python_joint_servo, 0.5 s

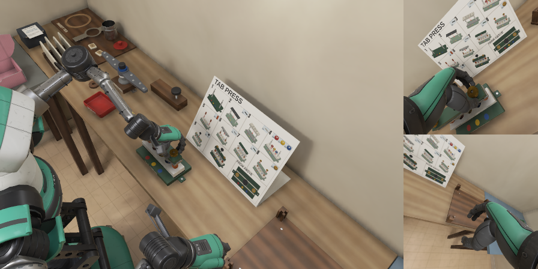R joints 121 94 -87 115 86 -80 22, 439 -411 258, 0 0 -100, 100 -1 0, 50, tips 15 14 124, 24 79 126, 7 79 126, -10 40 66, -21 39 59. L joints 114 25 -103 106 66 -82 95, 514 13 141, 1 -1 -100, -98 -20 0, 31, tips 15 -23 125, 24 -70 126, 7 -70 125, -10 -40 66, -22 -40 59. Torso joints 247. Base. Camera 313 -658 1064, 27 58 -77, 91 -42 0
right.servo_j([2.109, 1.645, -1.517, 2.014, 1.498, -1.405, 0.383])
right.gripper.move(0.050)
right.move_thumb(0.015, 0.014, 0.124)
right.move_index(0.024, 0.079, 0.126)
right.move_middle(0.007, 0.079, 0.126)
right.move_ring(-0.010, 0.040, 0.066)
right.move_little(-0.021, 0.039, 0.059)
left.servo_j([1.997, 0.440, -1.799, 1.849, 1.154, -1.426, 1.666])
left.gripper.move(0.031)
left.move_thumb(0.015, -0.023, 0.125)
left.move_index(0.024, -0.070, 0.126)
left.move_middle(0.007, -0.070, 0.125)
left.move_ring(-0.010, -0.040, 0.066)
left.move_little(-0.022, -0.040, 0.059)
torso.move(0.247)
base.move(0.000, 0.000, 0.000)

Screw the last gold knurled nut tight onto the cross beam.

right.servo_j([2.106, 1.648, -1.515, 2.017, 1.499, -1.403, 0.383])
left.servo_j([2.005, 0.071, -1.864, 1.374, 1.518, -1.881, 2.430])
left.gripper.move(0.009)
left.move_thumb(0.015, -0.030, 0.124)
left.move_index(0.024, -0.062, 0.126)
left.move_middle(0.007, -0.064, 0.125)
left.move_little(-0.021, -0.039, 0.059)
